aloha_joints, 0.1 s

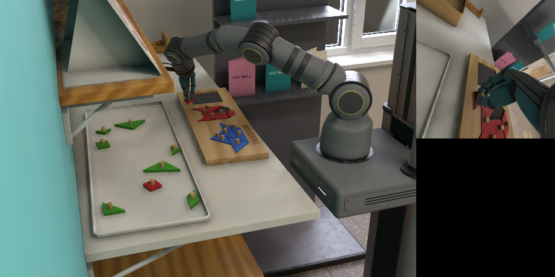R joints 25 56 -39 63 -5 59 81, 375 -469 76, 1 -1 -100, -57 -82 0, 6, tips 12 30 105, 20 48 105, 5 49 105. Torso joints 510. Base. Camera 740 1153 736, -23 -87 -44, -96 27 -3
[0.430, 0.976, -0.682, 1.104, -0.096, 1.024, 1.408, 0.08, 0.012, 0.030, 0.105, 0.020, 0.048, 0.105, 0.005, 0.049, 0.105, 0.510, 0.000, 0.000, 0.000]

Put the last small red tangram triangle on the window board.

[0.453, 1.027, -0.744, 1.046, -0.030, 1.276, 1.667, 0.03, 0.013, 0.032, 0.104, 0.020, 0.047, 0.105, 0.005, 0.048, 0.105, 0.510, 0.000, 0.000, 0.000]
